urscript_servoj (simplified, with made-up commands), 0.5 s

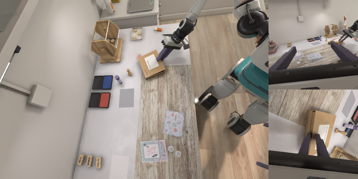R joints 52 130 -88 136 -135 28 -25, 287 -542 53, 54 -24 -80, 73 -33 60, 21. L joints 4 42 1 139 -85 49 -27, 391 76 252, 41 -91 -7, -91 -41 4, 128. Torso joints 252. Camera 653 -155 826, -11 -41 -91, -74 64 -20
right: servoj([0.9136, 2.2671, -1.5407, 2.3739, -2.3599, 0.4859, -0.4380])
right: rq_move(214)
left: servoj([0.0615, 0.7381, 0.0217, 2.4201, -1.4820, 0.8522, -0.4673])
left: rq_move(0)
set_torso([0.252])

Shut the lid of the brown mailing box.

right: servoj([0.9162, 2.2626, -1.5471, 2.3744, -2.3665, 0.4939, -0.4355])
right: rq_move(230)
left: servoj([0.0631, 0.7385, 0.0210, 2.4203, -1.4829, 0.8523, -0.4654])
